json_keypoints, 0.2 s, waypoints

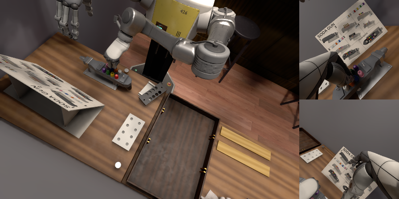R 515 -259 374, 0 0 -100, 100 0 0, 104, tips 9 -10 133, 25 112 135, 7 113 135, -11 113 131. L 458 -183 133, 0 0 -100, -96 27 0, 0, tips 17 -44 134, 19 -54 135, 7 -47 74, -11 -45 65. Base. Camera 882 40 766, -46 1 -89, -34 92 19
{"right": {"points": [515.6, -258.7, 493.6, 453.3, -258.6, 373.8, 577.0, -258.5, 373.3], "thumb": [8.8, -10.0, 133.1], "index": [24.9, 112.3, 134.9], "middle": [6.5, 112.7, 135.3], "ring": [-11.4, 113.1, 131.3]}, "left": {"points": [458.6, -183.1, 252.8, 448.6, -180.3, 132.9, 467.9, -185.7, 132.8], "thumb": [17.4, -44.0, 134.3], "index": [19.5, -53.9, 135.3], "middle": [6.8, -47.2, 73.6], "ring": [-10.6, -44.8, 65.5]}, "base": [0.0, 0.0, 0.000]}

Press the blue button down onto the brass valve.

{"right": {"points": [514.3, -258.9, 494.1, 452.0, -258.7, 374.3, 575.7, -258.7, 373.8]}, "left": {"points": [456.9, -188.9, 246.9, 447.2, -186.2, 126.9, 466.5, -191.7, 126.9], "thumb": [19.4, -63.0, 127.3], "index": [21.5, -35.9, 127.3], "middle": [6.8, -47.2, 72.8], "ring": [-10.6, -44.8, 64.7]}, "base": [-0.1, 0.1, 0.000]}
